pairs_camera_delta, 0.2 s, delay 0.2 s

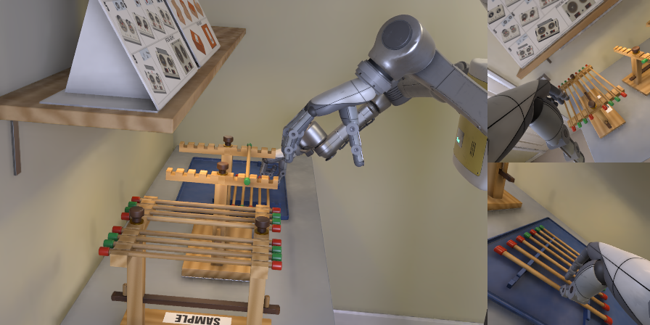R 92 74 2041, -20 93 31, -98 -20 -3, 4, tips 16 36 134, 17 66 135, 7 47 80, -11 43 71. L 142 -12 1013, -6 95 31, 100 8 -4, 104, tips 9 10 133, 25 -112 135, 6 -113 135, -11 -113 131. Base. Camera 755, 6 -95 -31

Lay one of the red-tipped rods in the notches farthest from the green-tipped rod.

R: position x=-2 y=+12 z=+3 rotation rx=+0.4 ry=+0.0 rz=+0.2 grip=-1 thumb thumb_x=+0 thumb_y=+0 thumb_z=+0 index index_x=+0 index_y=+0 index_z=+0 middle middle_x=+0 middle_y=+0 middle_z=+0 ring ring_x=+0 ring_y=+0 ring_z=+0 | L: position x=+0 y=+0 z=+0 | base forward=+0 left=+0 turn_left=+0.0
